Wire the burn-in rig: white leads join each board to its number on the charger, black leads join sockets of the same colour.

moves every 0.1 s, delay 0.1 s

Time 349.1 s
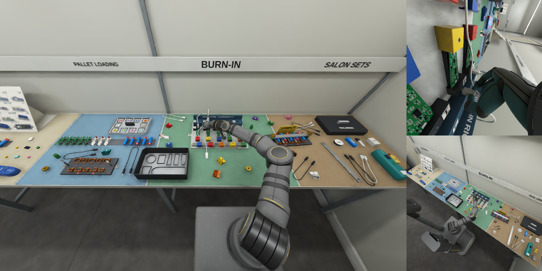C547 R509660425499560580400494503004t514526591i515547592m506538553e572609322 E500548

R501503500500506502500t500509496i502491494
R500503500500506503500t500511495i502489492
R501504500500506503500t501512494i503488491
R501504500500506503500t502513494i502487491
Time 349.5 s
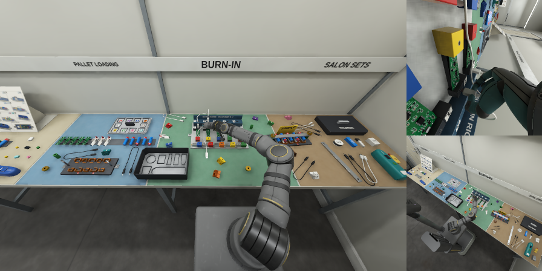C547 R509661425503560580401491510003t513526590i517547592m506538553e571607323 E500548

R501503500500505502500t503515493i501486490
Ri503485490
R501502501
Rt504516492
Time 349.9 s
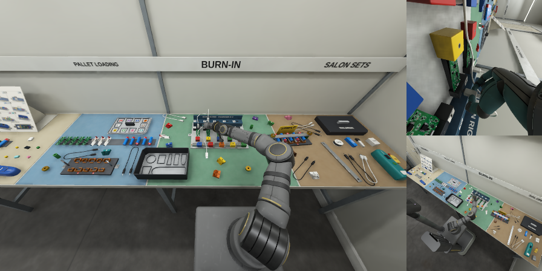C547 R509662425505560580402488515003t512526590i516547592m506538553e570604323 E500548

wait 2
R500501500
R500500500
hold
R500499500
R500498500
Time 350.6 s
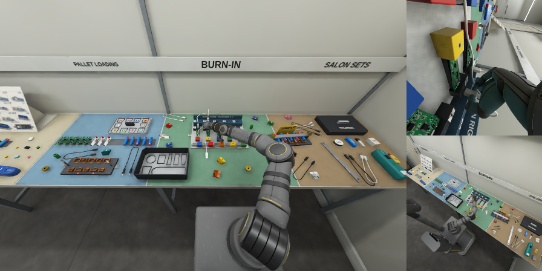C547 R509662425505560580402488515003t513526590i515547592m506538553e570604323 E500548

R500497500t503514493i503486491
R500496500t503509496i502490494
R500496500t503507497i502492495
R501496500
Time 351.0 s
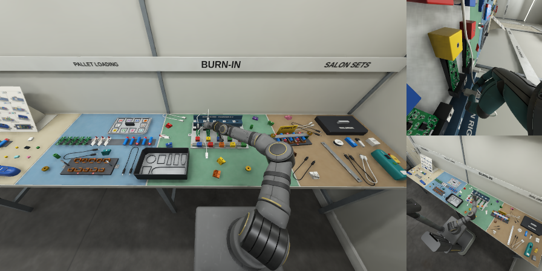C547 R509661425505560580402488515003t513526590i515547592m506538553e570604323 E500548

hold
R501498500
hold
R500499500
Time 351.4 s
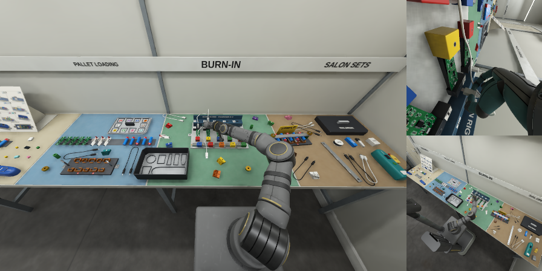C547 R510660425505560580402488515003t514526590i517547592m506538553e570603323 E500548

hold
hold
R499500501500497498500
R499500501500494496500
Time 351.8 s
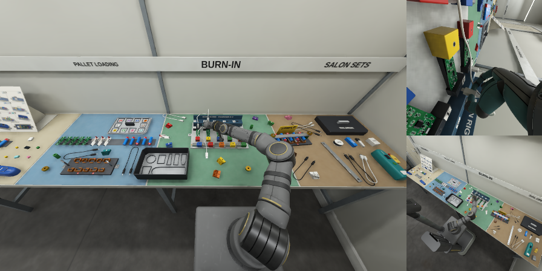C547 R509660425505560580402488515003t514526590i517547592m506538553e570603323 E500548

R499500501499491495500
R500500501499491495500
R500501501
R501502500500499500500
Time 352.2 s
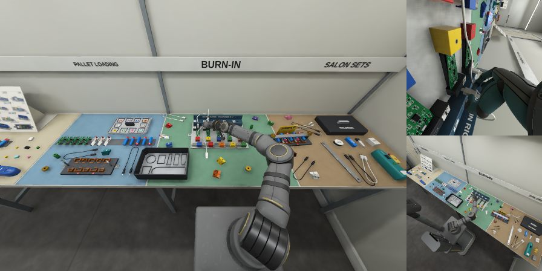C547 R509660425501560580400494506003t514526591i517547592m506538553e571607323 E500548

R501503500500503502500
R501503500500505503500
R500503500500506503500
R500504500500506503500
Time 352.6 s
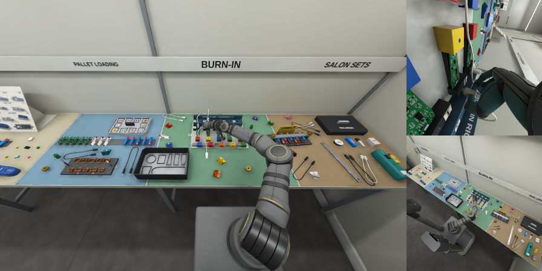C547 R509661425502560580401493508003t514526590i517547592m506538553e571608323 E500548

R500504500500505502500t502509496i500491495
R501504500500505502500t502511495i500490494
R501503500t503513494i502489493
R501503500500502501500t502514494i501487492
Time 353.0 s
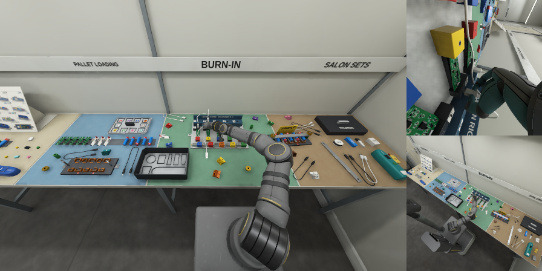C547 R509662425505560580402490514003t514526590i517547592m506538553e570605323 E500548

Rt504515493i499486491
Ri502485490
Rt504516492
hold
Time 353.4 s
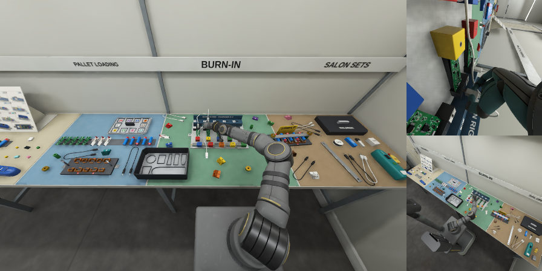C547 R509662425506560580402489516003t513527590i515548592m506538553e569604323 E500548

hold
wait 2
R500502500t504519490i504482487
R500504499499501500500t505527481i506476478
R500505499t506528479i507475475
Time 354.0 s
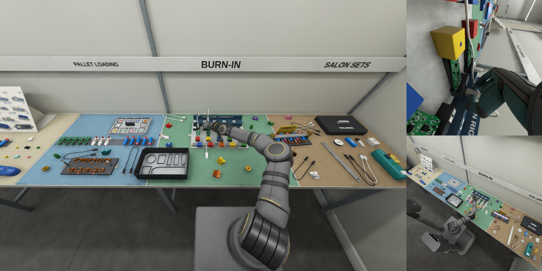C547 R509662425506560580402489516003t513527591i515548592m506538553e569604323 E500548

R500506498500502500500t506529478i507473474
R501507499
R500508499
R500509499499501500500
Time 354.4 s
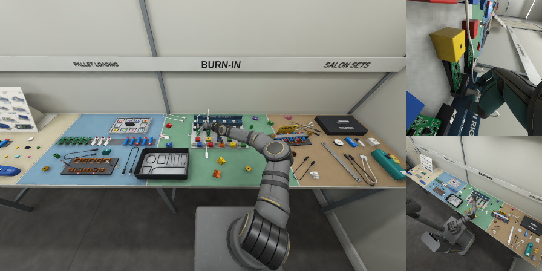C547 R509663425508560580402489518002t512528590i515548593m506538553e568603324 E500548

R500510499
R500509499499502500500
R500508499
R500509499t509527480i508472471
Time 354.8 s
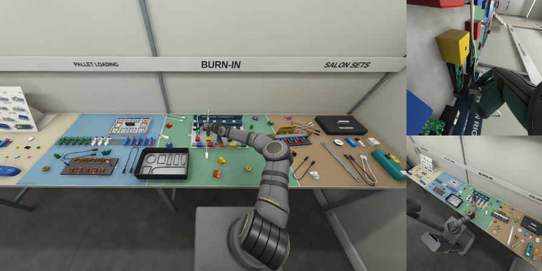C547 R509664425509560580403489519001t511529590i515549593m506538553e568603324 E500548

R500510499499501500500
hold
Rt509526480i508472473
hold
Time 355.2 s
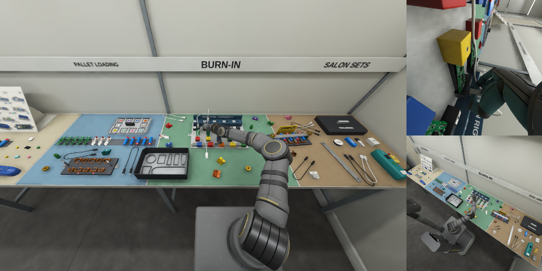C547 R509664425510560579403488521001t510530589i515549593m506538552e567602325 E500548

hold
hold
hold
R500503498t509524483i507473476
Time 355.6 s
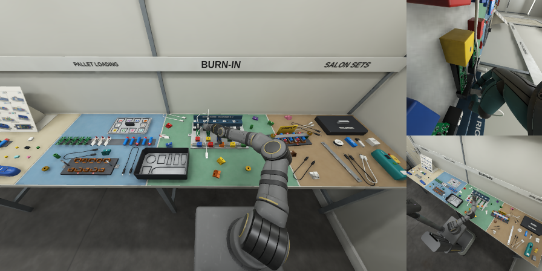C547 R509665425510560579403488521001t509530589i515549594m506538552e567602324 E500548

R500500499t504512493i503485491
R500498499t500499500i500500501
R500496500t500499500i500501500
R500493501t500498500i499502500
R500490502t500498499i499503499
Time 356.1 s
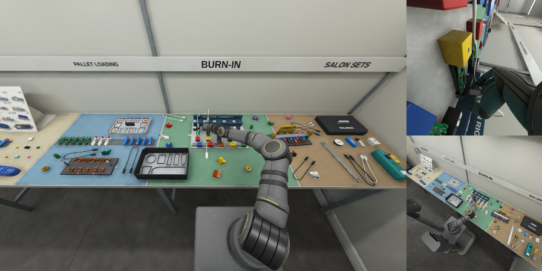C547 R509665425510561579403489521003t508529590i515550594m506538553e567602324 E500548

R500487502t500496499i499504499
R500486502t503494500i500506498m500499504
R500487502t505497501i500504498m500500505
R499491501i500501499m500500505
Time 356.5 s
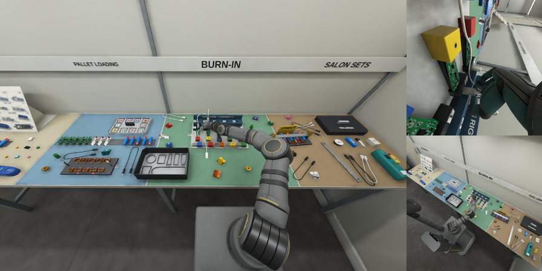C547 R509661425510561579403489521009t509525589i514555593m506537553e566599324 E500548

Rt503500501m500500505
R500498500m500500504
Rm500499504
hold
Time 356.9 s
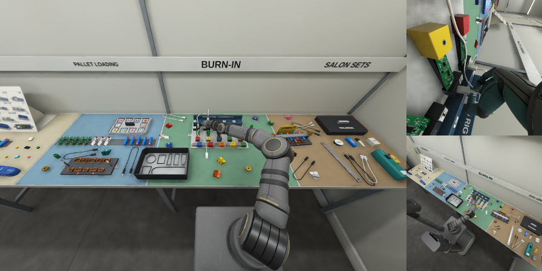C547 R509659426510561579403489521010t513523590i514556592m506537560e566598324 E500548

hold
R499499500t501505500i501495500
R499499501
R499499501i501495500
Ri500495500
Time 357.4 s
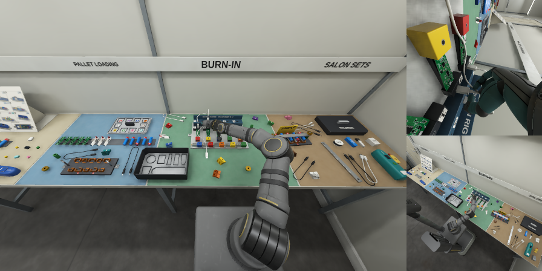C547 R509658426510561579403489521005t514526590i515552592m506536562e566597324 E500548

Ri500495500
Rt500501500i500495500
R500500500t500503500i501495499
Rt500504500i501495499
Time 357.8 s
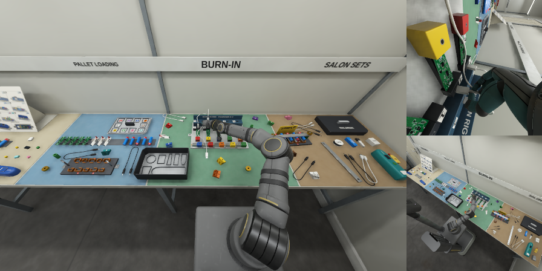C547 R508659426510561579403489521000t515529590i515547592m506536562e565598324 E500548

Rt500504500i500499500
Rt500502499i500497499
Rt501504498i501494497m500500498
Rt501506496i502492495m500500497
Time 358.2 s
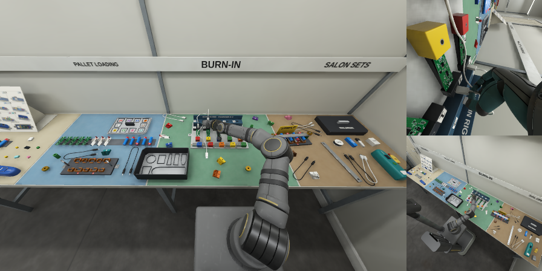C547 R508659426510561579403489521000t514531591i516545592m506536562e565598324 E500548

hold
Rm500500497
R501502499m500500497
R502503499i498494497
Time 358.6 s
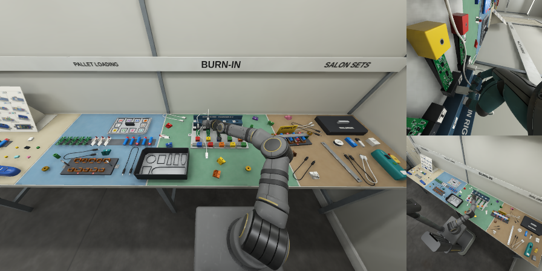C547 R508658426510561579403489521000t515531590i519543592m506536559e565598324 E500548

R503505498m500500497
R503506498
R503506498
R503508499t502506498m500500498
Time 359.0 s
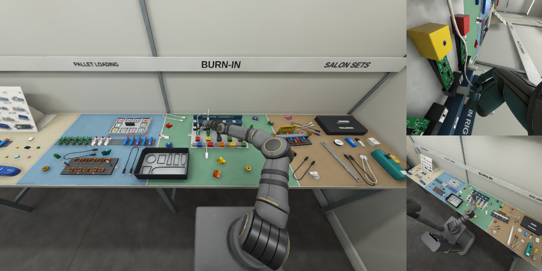C547 R509659426510560579403488521000t514531589i517544591m506536556e566598324 E500548

R503509500
R502510500
Rm500501499
hold
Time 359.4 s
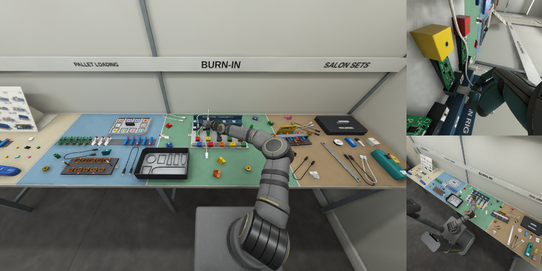C547 R509659426510560579403488521000t514531589i517544591m506536554e566598324 E500548

R501510500499500499500
hold
hold
R502511501t502507497i501492496
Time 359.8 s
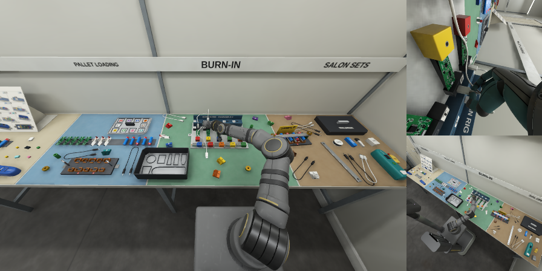C547 R509659426510560579403488521000t514531589i517544591m506537553e566598324 E500548

R503512501t503512494i502488492
R503513501t503514492i503486491
R502513500
Rm500501500
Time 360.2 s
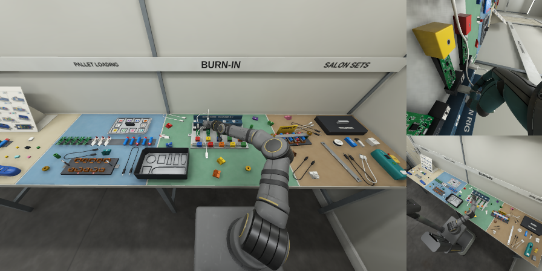C547 R510659426510560579403488521000t513532589i516544590m506537553e566599324 E500548

hold
hold
R501514499
R502515499
R502516499
R502517499
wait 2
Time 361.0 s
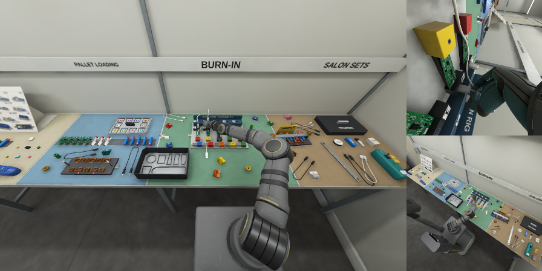C547 R510660427510560579403488521000t513533588i516544590m506538553e566599325 E500548

R502518498
hold
R502519498
R502520498
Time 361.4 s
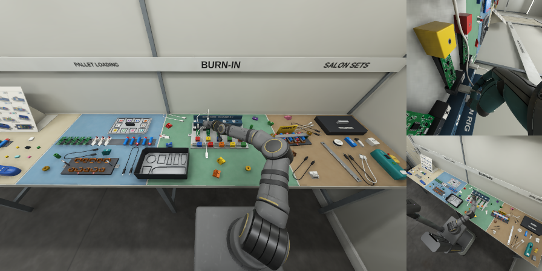C547 R510660427510560579403488521000t513533588i516544590m506538553e566599325 E500548

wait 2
R501514499t503512494i503486493
R501507499t502506498i501492497m500500501
R501501499t501495501i499505501m500500504
R501497499t501488502i498513502m500499508
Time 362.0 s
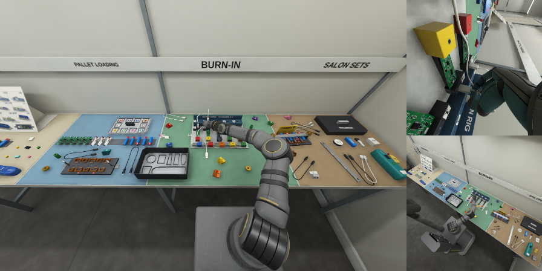C547 R510659427510560579403488521000t514533588i517545590m506538553e566599325 E500548

R500495499t500486502i496515501
R500490500t500489502i497513501m500499505
R499485496t500496500i498505500
R499479491i499501500
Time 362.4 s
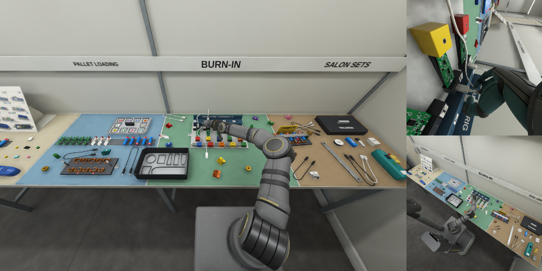C547 R510658426510561579403489521015t514520591i515559591m506537561e566596323 E500548

R499472486497500500500i500499500
R498468484494499501500
R498468486488499501500
R499470488483499502500
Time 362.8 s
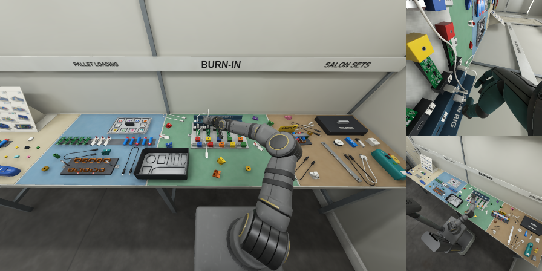C547 R509649421510563577403490521016t514519590i514560591m506536562e566587320 E500548

R499473489479498502500
R499475488478498502500
R498478485478498502500
R497481482478499503500
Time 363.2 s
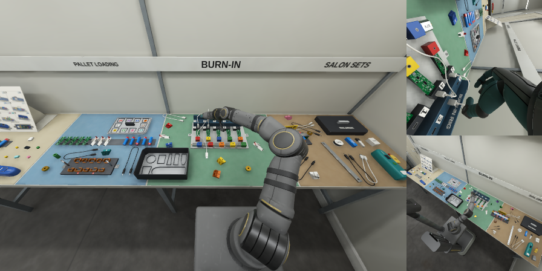C547 R509640417507579561403492521016t514519590i514560591m506536562e565581317 E500548

R497485479478498503500
R497489477479498503500
R497491476479498502500
R496492475479498502500
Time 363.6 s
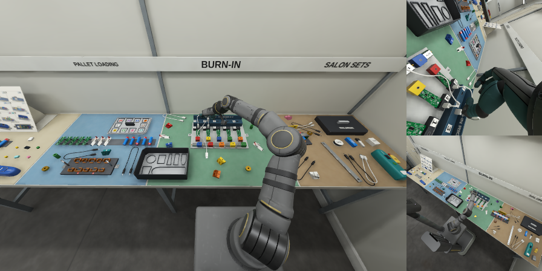C547 R507634409503593538402495521016t514519590i514560591m506536562e562579317 E500548

R496494475478497502500
R496496475478497503500
R497498475478497503500
R497498474479496503500
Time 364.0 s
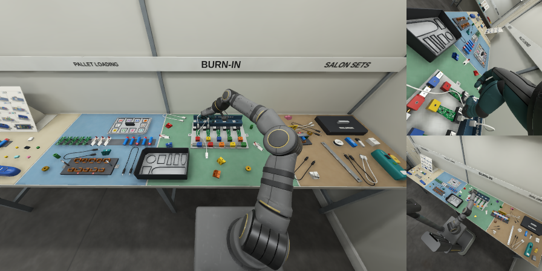C547 R506632399500599512402497519016t514519590i514560591m506536562e560579318 E500548

R496499473479496502500
R496499473479495502500
R495500473478495502500
R495500474479494502500
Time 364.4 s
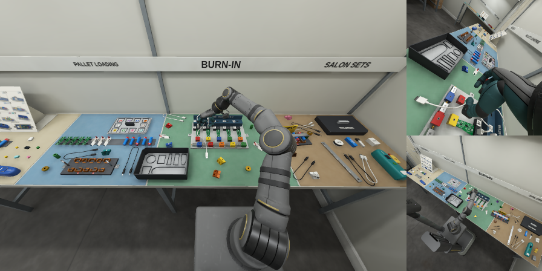C547 R504631389497599486401499515016t514519590i514560591m506536562e558582320 E500548

R495500473479493501500
R495500473480492501500
R495500473481492501500
R496500476483493500500
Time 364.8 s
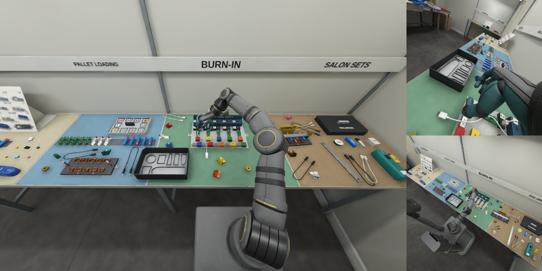C547 R502631378497592461400500507016t514519590i514560591m506536562e555586323 E500548

R498500483488495500500
R499500492
hold
hold
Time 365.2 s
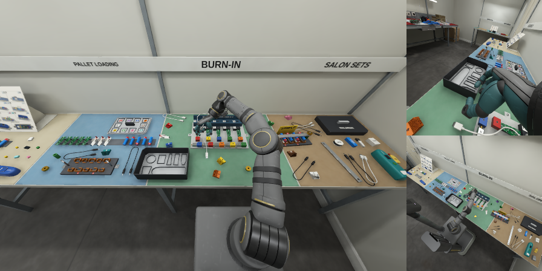C547 R501631371500585447400500500016t514519590i514560591m506536562e553588325 E500548

hold
B504498499
B514494498
B524490497
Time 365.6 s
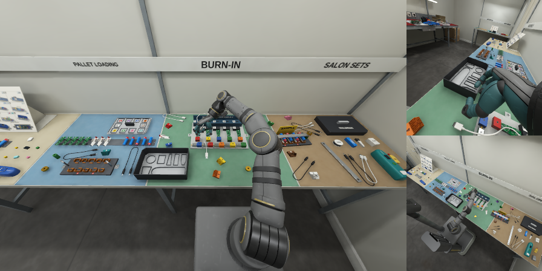C547 R501631371500585447400500500016t514519590i514560591m506536562e553589325 E500548

B527489497
B518493497
hold
hold
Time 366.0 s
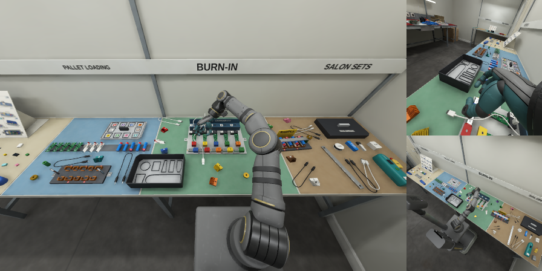C548 R501632371500584446400500500016t514519590i514560591m506536562e552589323 E500548

hold
hold
hold
hold
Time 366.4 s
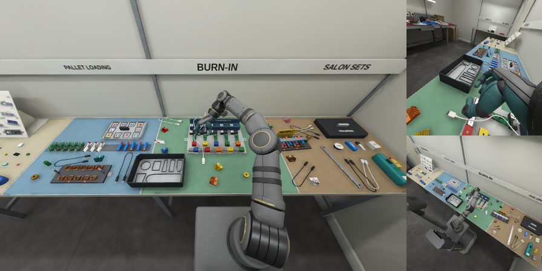C547 R501631371500585447400500500016t514519590i514560591m506536562e553589325 E500548

R500501500
R501508500
R501516500
R501527500
R500536500
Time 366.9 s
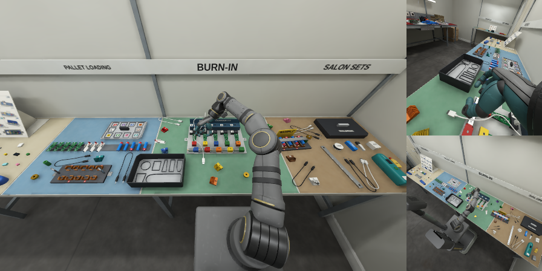C547 R501634371500585447400500500016t514519590i514560591m506536562e553589325 E500548

R500542500
R500545500
R501541500
R501535500
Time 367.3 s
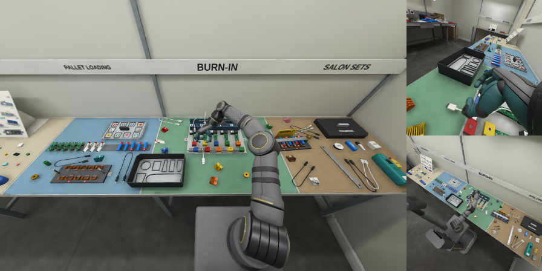C547 R501648371500584447400500500016t514519590i514560591m506536562e554595327 E500548

R501525500
R500518500
R500509500
hold
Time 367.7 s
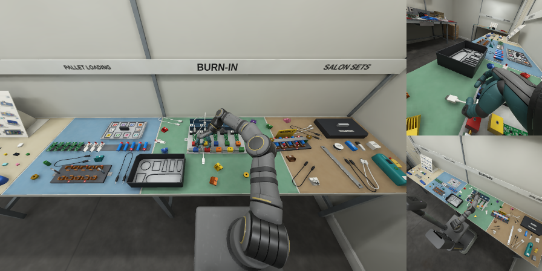C547 R501658371500585447400500500016t514519590i514560591m506536562e553600328 E500548

R501501500
hold
hold
hold
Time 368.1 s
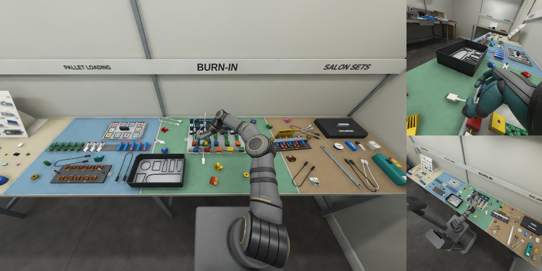C547 R501660371500585447400500500016t514519590i514560591m506536562e553600328 E500548

R500504493507499500500
R500510486514499500500
R501515479519499500500
R501519477518499501500
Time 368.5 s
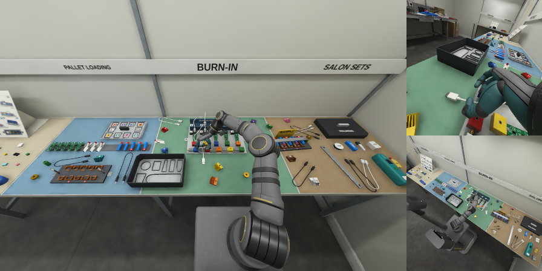C547 R501661369501588453400500499016t514519590i514560591m506536562e557597326 E500548

R501522479513499501500
R501525483
R501521490
R500516495
